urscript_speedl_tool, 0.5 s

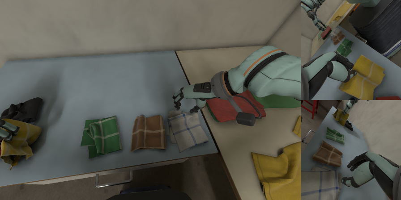R 117 323 199, -1 100 1, -91 -2 40, 29, tips 12 19 104, 18 61 105, 3 60 106. L -382 336 110, -18 98 -3, -97 -18 -14, 0, tips 14 -38 102, 18 -49 105, 4 -47 104. Base. Head -5 38. Camera 567, 2 82 58, 100 -3 0

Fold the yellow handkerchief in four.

speedl(in_tool([0.000, 0.000, 0.000, 0.00, 0.00, 0.00]), a=5) # right
rq_move(163) # right
set_thumb([0.000, 0.000, 0.000]) # right
set_index([0.000, 0.000, 0.000]) # right
set_middle([0.000, 0.000, 0.000]) # right
speedl(in_tool([0.000, -0.064, 0.010, -0.22, -0.01, 0.00]), a=5) # left
rq_move(255) # left
set_thumb([0.000, 0.000, 0.000]) # left
set_index([0.000, 0.000, 0.000]) # left
set_middle([0.000, 0.000, 0.000]) # left
set_base([0.000, 0.000, 0.000])
set_head([0.00, 0.00])
